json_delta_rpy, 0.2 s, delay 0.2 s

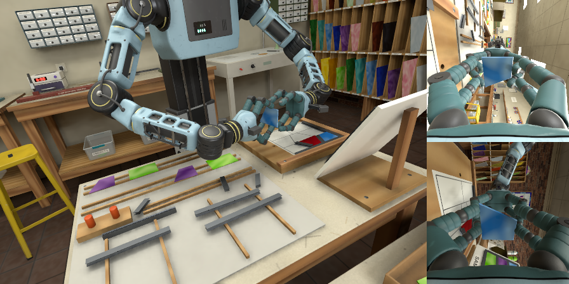R 392 -42 963, 0 100 0, -1 0 100, 44, tips 19 -31 116, 19 29 116, -19 33 117, -19 -33 117. L 411 -26 964, 1 -100 0, 3 0 100, 62, tips 19 39 131, 19 -39 131, -19 -39 131, -19 39 131. Base. Camera 818 -554 1211, -74 52 -43, 62 77 -13

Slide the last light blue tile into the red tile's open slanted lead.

{"right": {"grip": 0.39}, "left": {"position": {"x": 0.4, "y": -2.9, "z": -0.2}, "grip": 0.55}}
